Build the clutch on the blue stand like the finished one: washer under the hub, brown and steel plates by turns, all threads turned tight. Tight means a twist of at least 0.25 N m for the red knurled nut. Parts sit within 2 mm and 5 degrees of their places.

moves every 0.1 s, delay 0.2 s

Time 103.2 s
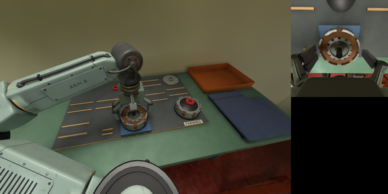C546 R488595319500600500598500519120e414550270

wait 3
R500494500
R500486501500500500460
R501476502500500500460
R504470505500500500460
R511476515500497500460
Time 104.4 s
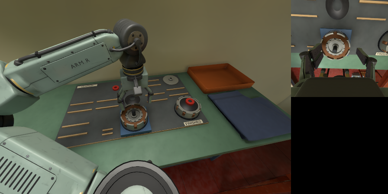C546 R492583326500600500597500523092e420542276

R532507546501487500468e529500546
R532508546501487500500e530505545
R532508546501486500500e532511545
R532510547501486500500
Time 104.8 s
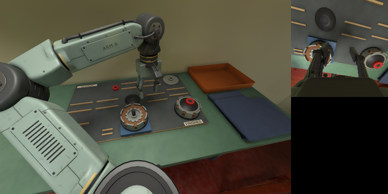C546 R505583344500600499591500541055e432538295

R533509547501486500500
R532508546501486500500
R532509546502487500500
R531510546502487500500
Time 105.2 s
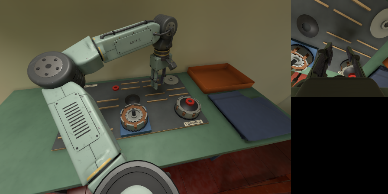C546 R519587363500600499581501558042e447541312

R531509546501487500500e545505523
R531509545501487500500
R530509543501487500500
R524513535501490500500
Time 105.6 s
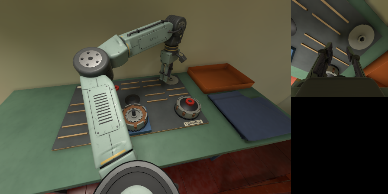C546 R532590383500600499568501573041e466544324

R515516524502494500500
R508517513
R502516505
R500510501
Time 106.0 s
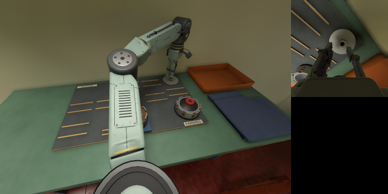C546 R542595397500600499557501582042e483548331

hold
hold
R500503500
R499507501
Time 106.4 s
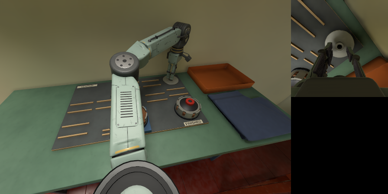C546 R543599399500600500557500582042e483551332

R499511502
R499511501e499502501
R500510501
R500506500
